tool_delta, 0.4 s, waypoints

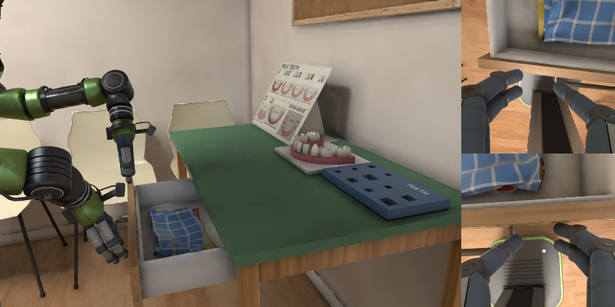R -254 412 670, 38 92 12, 30 0 -96, 38, tips 0 -28 145, 12 27 147, -12 27 147. L -290 335 915, -1 100 0, 30 1 -95, 38, tips 0 28 146, 12 -27 147, -12 -27 147. Base. Camera 1147, -1 30 95, 100 4 0

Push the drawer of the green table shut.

R536501516500512500501t500500500i500501500m500500500 L500500500500500500501t500500500i500500500m500500500 B500500500
